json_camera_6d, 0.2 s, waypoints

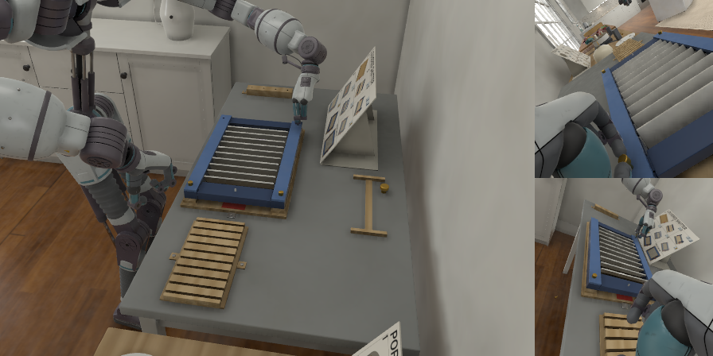R -274 48 1192, -1 81 59, 61 -46 64, 29, tips 24 24 134, 24 93 136, 9 55 93. L 115 -200 1739, -1 85 53, 17 -52 84, 2, tips 25 -41 133, 27 -71 136, 9 -56 78. Base. Camera 1736, 0 -81 -59
{"right": {"position": [-0.274, 0.048, 1.192], "rotation": [-0.792, -0.366, 0.489, 0.611, -0.464, 0.642], "gripper": 0.029, "thumb": [0.024, 0.024, 0.134], "index": [0.024, 0.093, 0.136], "middle": [0.009, 0.055, 0.093]}, "left": {"position": [0.115, -0.200, 1.739], "rotation": [-0.986, -0.100, 0.137, 0.169, -0.518, 0.839], "gripper": 0.002, "thumb": [0.025, -0.041, 0.133], "index": [0.027, -0.071, 0.136], "middle": [0.009, -0.056, 0.078]}, "base": [0.000, 0.000, 0.000]}

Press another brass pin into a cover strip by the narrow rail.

{"right": {"position": [-0.274, 0.048, 1.193], "rotation": [-0.792, -0.366, 0.489, 0.611, -0.464, 0.642], "gripper": 0.030, "thumb": [0.024, 0.024, 0.134], "index": [0.025, 0.094, 0.135], "middle": [0.009, 0.054, 0.092]}, "left": {"position": [0.115, -0.198, 1.740], "rotation": [-0.986, -0.100, 0.137, 0.169, -0.518, 0.839], "gripper": 0.000, "thumb": [0.026, -0.045, 0.131], "index": [0.028, -0.066, 0.134], "middle": [0.009, -0.056, 0.078]}, "base": [0.000, 0.000, 0.000]}
